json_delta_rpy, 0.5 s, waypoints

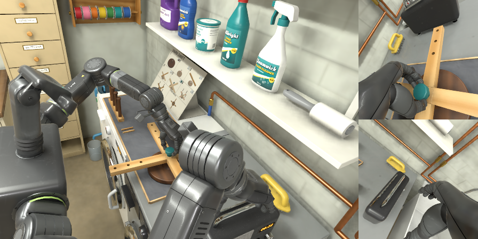R 439 -401 333, 0 0 -100, 100 0 0, 96, tips 15 -12 123, 21 106 124, 4 106 125, -13 107 122, -28 104 102. L 502 31 111, -1 0 -100, -57 82 0, 28, tips 13 -25 124, 24 -69 125, 6 -68 125, -10 -41 57, -22 -41 52. Base. Camera 167 -611 762, 41 72 -57, 89 -44 8

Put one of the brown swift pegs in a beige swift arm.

{"right": {"position": {"x": 0.1, "y": 0.1, "z": 0.0}}, "left": {"position": {"x": 0.2, "y": 0.2, "z": 0.0}, "rotation": {"roll": -0.1, "pitch": 0.1, "yaw": -8.5}, "grip": 0.14, "thumb": {"thumb_x": 3.9, "thumb_y": -32.8, "thumb_z": -12.1}, "index": {"index_x": -2.9, "index_y": 16.6, "index_z": -5.1}, "middle": {"middle_x": -0.7, "middle_y": 16.2, "middle_z": -6.7}, "ring": {"ring_x": -0.8, "ring_y": -1.9, "ring_z": -1.4}, "little": {"little_x": 0.0, "little_y": -0.9, "little_z": -0.9}}, "base": {"forward": 0.1, "left": 0.0, "turn_left": 0.0}}
